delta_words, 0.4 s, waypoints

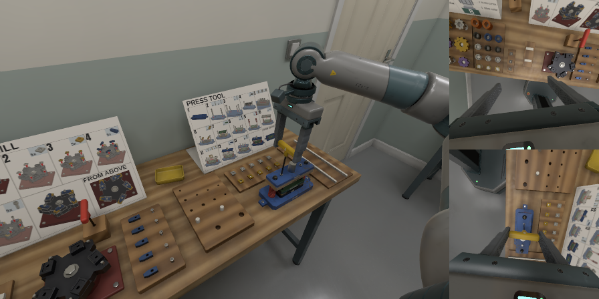R 190 385 500, 0 100 0, -46 0 89, 77. L -502 292 65, 0 100 0, 68 0 74, 128. Base. Camera 1417, 0 61 79, 100 0 0

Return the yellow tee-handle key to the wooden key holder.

R right 1 up 14 ccw 3 close 10 L right 0 B500500500
